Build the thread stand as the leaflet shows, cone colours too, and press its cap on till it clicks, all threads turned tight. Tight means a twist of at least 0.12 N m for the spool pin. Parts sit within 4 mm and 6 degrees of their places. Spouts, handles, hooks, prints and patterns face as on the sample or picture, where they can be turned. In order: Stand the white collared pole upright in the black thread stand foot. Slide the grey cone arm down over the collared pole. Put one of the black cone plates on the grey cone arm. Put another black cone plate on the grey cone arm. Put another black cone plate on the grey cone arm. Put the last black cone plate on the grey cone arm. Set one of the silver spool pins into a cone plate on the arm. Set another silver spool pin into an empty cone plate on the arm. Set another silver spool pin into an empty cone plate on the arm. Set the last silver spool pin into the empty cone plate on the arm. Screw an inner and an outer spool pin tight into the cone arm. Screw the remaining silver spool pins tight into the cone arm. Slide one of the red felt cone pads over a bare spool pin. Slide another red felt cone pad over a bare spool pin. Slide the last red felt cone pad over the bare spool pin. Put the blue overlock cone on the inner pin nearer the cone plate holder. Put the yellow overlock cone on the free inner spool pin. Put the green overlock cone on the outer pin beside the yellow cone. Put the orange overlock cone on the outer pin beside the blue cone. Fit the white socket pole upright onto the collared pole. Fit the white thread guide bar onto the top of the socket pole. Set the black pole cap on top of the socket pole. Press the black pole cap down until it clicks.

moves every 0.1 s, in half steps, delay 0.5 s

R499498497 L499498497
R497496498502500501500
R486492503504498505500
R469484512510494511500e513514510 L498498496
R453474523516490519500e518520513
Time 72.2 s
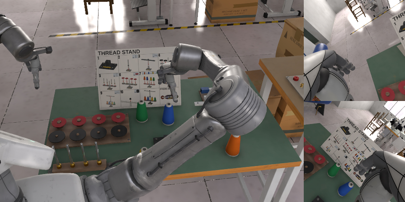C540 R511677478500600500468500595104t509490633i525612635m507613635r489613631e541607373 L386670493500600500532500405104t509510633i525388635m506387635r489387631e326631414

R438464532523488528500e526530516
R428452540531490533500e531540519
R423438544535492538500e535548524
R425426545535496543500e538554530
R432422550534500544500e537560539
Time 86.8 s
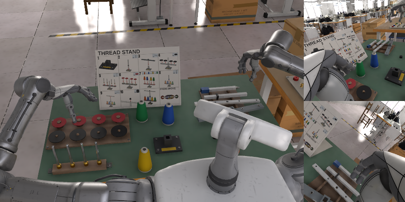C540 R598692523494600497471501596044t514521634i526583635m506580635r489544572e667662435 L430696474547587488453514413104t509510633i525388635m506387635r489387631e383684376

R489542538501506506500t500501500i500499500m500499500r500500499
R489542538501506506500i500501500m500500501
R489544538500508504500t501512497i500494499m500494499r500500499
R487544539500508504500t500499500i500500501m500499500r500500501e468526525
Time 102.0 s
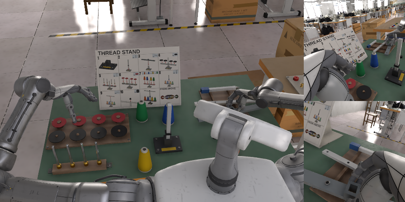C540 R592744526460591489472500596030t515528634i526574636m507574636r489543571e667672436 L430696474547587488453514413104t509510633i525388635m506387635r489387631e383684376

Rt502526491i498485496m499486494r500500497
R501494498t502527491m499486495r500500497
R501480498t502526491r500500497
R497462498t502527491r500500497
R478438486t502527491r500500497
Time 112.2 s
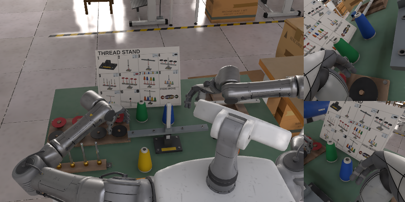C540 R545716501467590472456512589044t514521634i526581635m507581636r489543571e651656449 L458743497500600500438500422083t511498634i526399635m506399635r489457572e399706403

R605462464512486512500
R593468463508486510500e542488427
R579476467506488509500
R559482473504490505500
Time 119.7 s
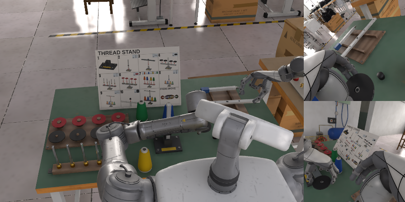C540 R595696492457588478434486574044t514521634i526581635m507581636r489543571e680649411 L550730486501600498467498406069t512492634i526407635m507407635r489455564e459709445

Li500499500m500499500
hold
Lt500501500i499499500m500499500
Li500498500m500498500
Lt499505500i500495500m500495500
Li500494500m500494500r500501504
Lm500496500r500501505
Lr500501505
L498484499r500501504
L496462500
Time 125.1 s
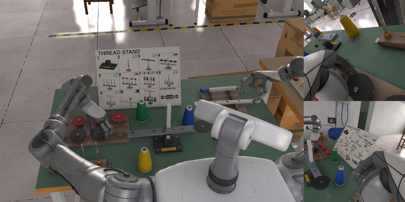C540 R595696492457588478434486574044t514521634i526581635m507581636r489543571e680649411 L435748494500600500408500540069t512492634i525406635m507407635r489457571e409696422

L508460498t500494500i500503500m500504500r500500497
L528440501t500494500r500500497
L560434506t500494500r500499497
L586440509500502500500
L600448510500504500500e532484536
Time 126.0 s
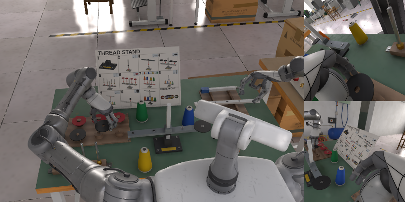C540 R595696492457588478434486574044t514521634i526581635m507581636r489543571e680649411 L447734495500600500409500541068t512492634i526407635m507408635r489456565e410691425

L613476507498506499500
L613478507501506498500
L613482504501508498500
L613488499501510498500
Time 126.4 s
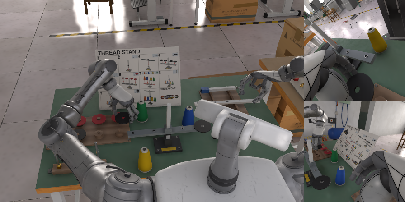C540 R595696492457588478434486574044t514521634i526581635m507581636r489543571e680649411 L471726498499600500410499544068t512492634i526407635m507408635r489455564e419689433

L613492492501512498500
L614496483500514500500e576492533
L604494465500516500500
L585492442501514498500
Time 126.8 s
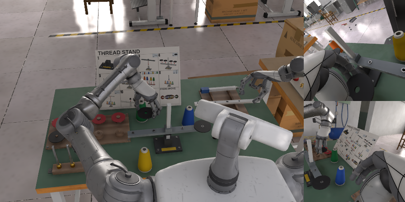C540 R595696492457588478434486574044t514521634i526581635m507581636r489543571e680649411 L496722500499600499412500548068t512492634i526407635m507408635r489455564e432688443

L558500430499510497500
L526516431
L504530451498502499500
L499538476
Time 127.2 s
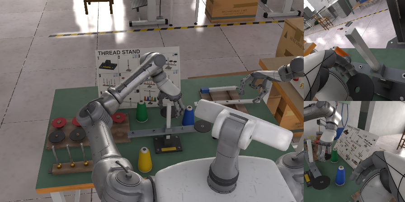C540 R595696492457588478434486574044t514521634i526581635m507581636r489543571e680649411 L520721496499600499418500557068t512492634i526407635m507408635r489455564e448687449

L498530492
L498514496
L497502498
hold
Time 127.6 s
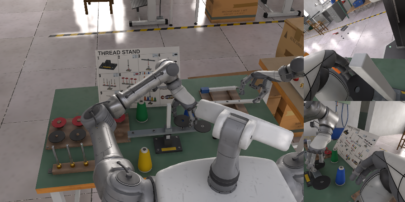C540 R595696492457588478434486574044t514521634i526581635m507581636r489543571e680649411 L529724483499600499421500561068t512492634i526407635m507408635r489455564e447692448

hold
hold
L500500500
L499500502502500501500
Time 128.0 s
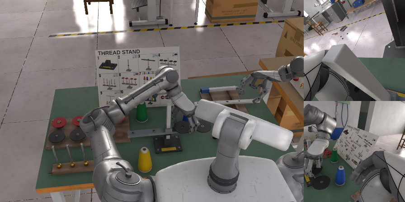C540 R595696492457587478434486574044t514521634i526581635m507581636r489543571e680649411 L529728482499600498421501561068t512492634i526407635m507408635r489455564e446695447

L498502499
L498506499
L498508499
L499506497
L498504496
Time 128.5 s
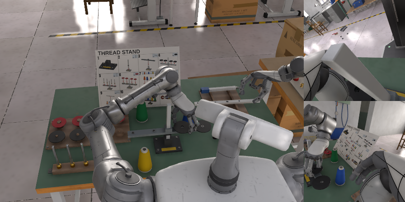C540 R595696492457588478434486574044t514521634i526581635m507581636r489543571e680649411 L529729483499600498421501561068t512492634i526407635m507408635r489455564e446695447

hold
hold
L498498499
hold
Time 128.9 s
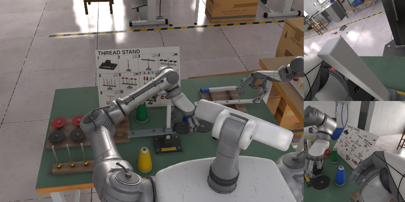C540 R595696492457588478434486574044t514521634i526581635m507581636r489543571e680649411 L529730483499600499421500561068t512492634i526407635m507408635r489455564e447696447

hold
Lt500495500i499502500m500503500
Lt500498500i500501500m500501500
Lt500501500i500499500m500499500
hold
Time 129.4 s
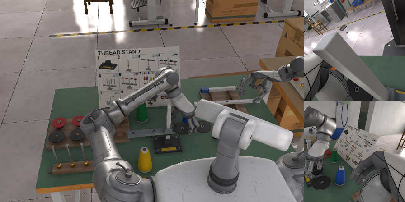C540 R595696492457588478434486574044t514521634i526581635m507581636r489543571e680649411 L529731483499600499421500561068t512492634i526407635m507408635r489455564e446696447

Lt500501500i500499500m500499500
Lt500501500i500499500m500499500
Lt499503500i500497500m500497500
Lt499506500i500493500m500493500r500501502
Lt499504500r500501505
Lr500501506
L498494499
L496472500500498500500r500500503
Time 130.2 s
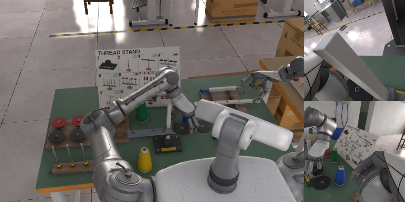C540 R595696492457588478434486574044t514521634i526581635m507581636r489543571e680649411 L529731483499600499421500561073t511494634i526405635m507406635r489455564e446696447

L490452505500496500500
L465454526499484502500
L437470545497472501500
L414492552497464501500
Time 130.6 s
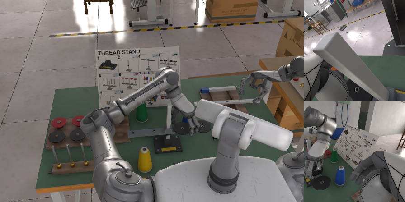C540 R595696492457588478434486574044t514521634i526581635m507581636r489543571e680649411 L529730483499600499421500561083t511498634i526399635m507400635r489456570e446696447

L401506549497460501500e444494477
L393514540499460502500
L387518527500460500500
L382522509500460500500
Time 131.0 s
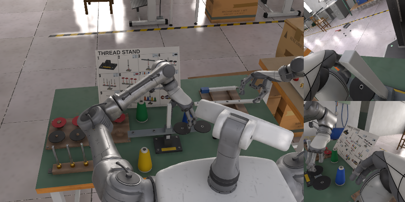C540 R595696492457587478435486574044t514521634i526581635m507581636r489543571e680649411 L521722489498600498414500552083t511499634i526399635m507400635r489456571e442691447

L380522496502462501500
L381520487503464499500
L382518481503466499500e421502426
L382518479502466501500
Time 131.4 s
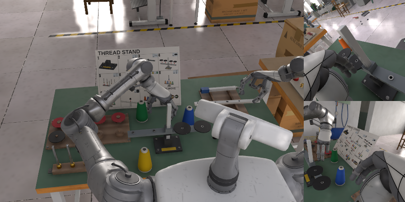C540 R595696492457587478434486574044t514521634i526581635m507581636r489543571e680649411 L499725498499600495403500524083t511499634i526399635m507400635r489456571e428691439

L382514479503464502500
L381512480503464502500
L379508482502464501500
L379506486502462501500
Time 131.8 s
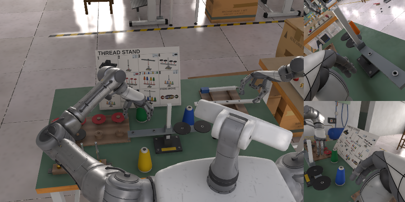C540 R595696492457587478434486574044t514521634i526581635m507581636r489543571e680649411 L473730496501600497400501496083t511499634i526399635m507400635r489456571e409693423

L381504490502462501500
L383504496502462501500e472480447
L388508499502462501500
L406520501502468501500
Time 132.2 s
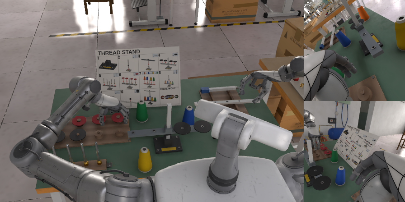C540 R595696492457587478434486574044t514521634i526581635m507581636r489543571e680649411 L447732492501600499405500469083t511499634i526399635m507400635r489456571e396692406

L427532500502474501500
L461540499499486502500
L488538500499496502500
L503524499
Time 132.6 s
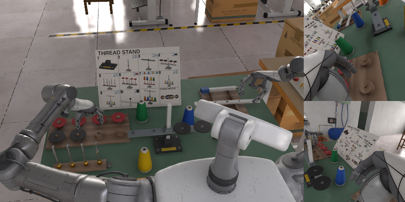C540 R595696492457588478434486574044t514521634i526581635m507581636r489543571e680649411 L422734491501600500418501443083t511499634i526399635m507400635r489456571e389688393

L501508498502500501500
hold
L501498498
hold
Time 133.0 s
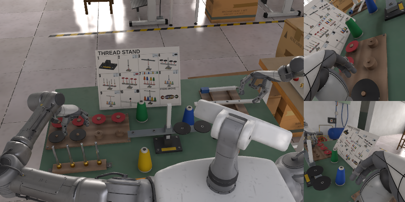C540 R595696492457588478434486574044t514521634i526581635m507581636r489543571e680649411 L412742491501600500425500434083t511499634i526399635m507400635r489456571e388691390

hold
hold
hold
L499508497
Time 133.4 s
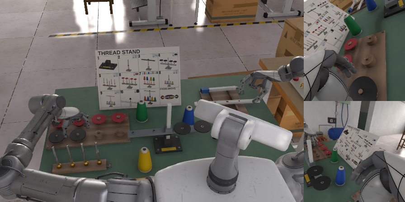C540 R595696492457588478434486574044t514521634i526581635m507581636r489543571e680649411 L412743491500600500425500434083t511499634i526399635m507400635r489456571e388691390

L499518497
L499520497
L501516498
L502508497
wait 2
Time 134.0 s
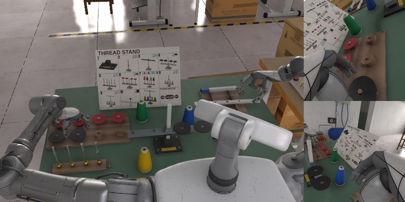C540 R595696492457588478434486574044t514521634i526581635m507581636r489543571e680649411 L412745491500600500425500434083t511499634i526399635m507400635r489456571e388692390

hold
L500498500t500499500i500502500m500502500
Lt501495500i500506500m500505500
Lt501492500i500509500m500508500
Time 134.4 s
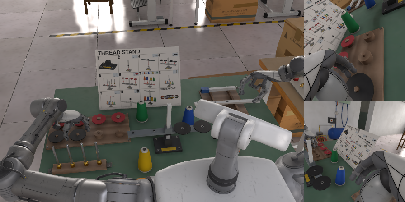C540 R595696492457588478434486574044t514521634i526581635m507581636r489543571e680649411 L412748491500600500425500434083t511499634i526399635m507400635r489456571e389694389

Lt502491500i500506500m500505500
Lt501496500i500505500m500505500
Lt500498500i500502500m500501500
L501494498t500496500i499504500m500502499r500500497
L504474498t500494500
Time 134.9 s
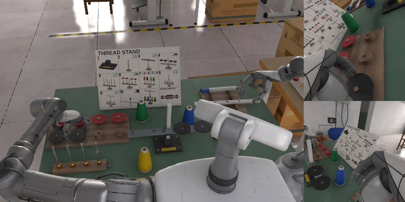C540 R595696492457588478434486574044t514521634i526581635m507581636r489543571e680649411 L412748491500600500425500434073t511494634i526405635m507405635r489456571e389694390

L514452497499498502500t500493500i499504500m500503500r500500497
L544442494499496502500t500493500r500500497
L574444491500494500500t500494500i500505500r500500497e496476500
L595454491500492500500t500494500r500499497e499482506
L604464491500490500500
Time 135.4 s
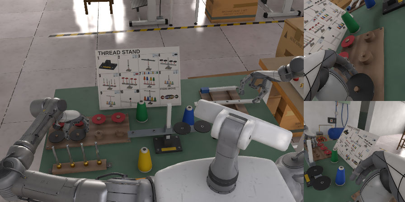C540 R595696492457588478434486574044t514521634i526581635m507581636r489543571e680649411 L412747491500600500425500434069t512493634i526407635m507407635r489456570e389693390

L610472493500490500500
L611474496500490500500
L609474495500490500500
L609472495501490498500
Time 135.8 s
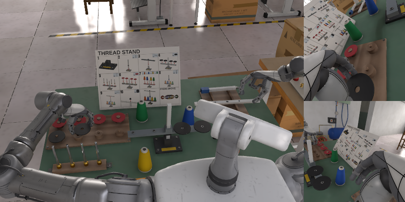C540 R595696492457588478434486574044t514521634i526581635m507581636r489543571e680649411 L423735490499600500428500431069t512492634i526407635m507408635r489456566e387687389

L609472492501488498500
L607472486501486498500t500494500r500500499
L605472478501486498500t500494500
L604474473501484498500t500494500
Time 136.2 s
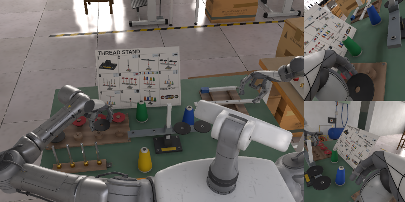C540 R595696492457588478434486574044t514521634i526581635m507581636r489543571e680649411 L447730490498600499433498426069t512492634i526407635m507408635r489455564e390689396

L602480469500484500500t500494500
L595490467500484500500t500494500
L580506469500486500500t500494500
L561520474500488500500t500494500
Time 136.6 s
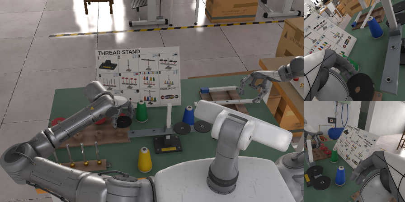C540 R595696492457588478434486574044t514521634i526581635m507581636r489543571e680649411 L470724488499600500440499420069t512492634i526407635m507408635r489455564e396692407

L532532482t500494500
L510534492t500494500
L499522497t500494500
L497508498t500494500
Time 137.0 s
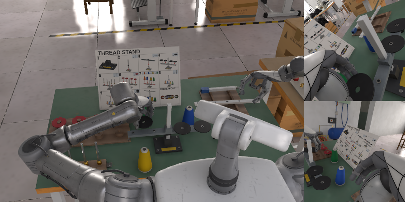C540 R595696492457588478434486574044t514521634i526581635m507581636r489543571e680649411 L492721481499600500451499413069t512492634i526407635m507408635r489455563e406697419

Lt499494500
Lt499494500
L498498499t499493500
Lt499493500i500504500
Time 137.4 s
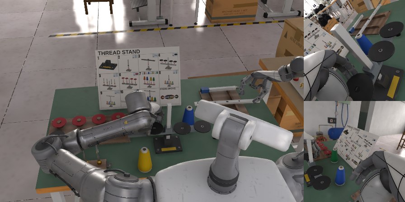C540 R595696492457588478434486574044t514521634i526581635m507581636r489543571e680649411 L498727479498600500454499411069t512492634i526407635m507408635r489455563e409702420

L498498499500498500500t499493500
Lt499494500
L498498499502500501500t499494500i499504500
Lt499493500
L498502499502500501500t499493500
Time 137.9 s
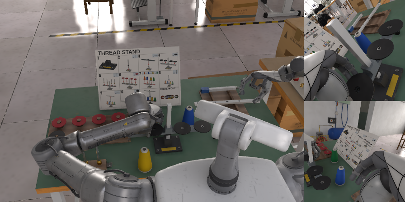C540 R595696492457588478434486574044t514521634i526581635m507581636r489543571e680649411 L498728479498600500454499411069t512492634i526407635m507408635r489455563e409702420

L498506499t499493500
L498508499t499494500
L498506499t499494500
L499504497t499493500
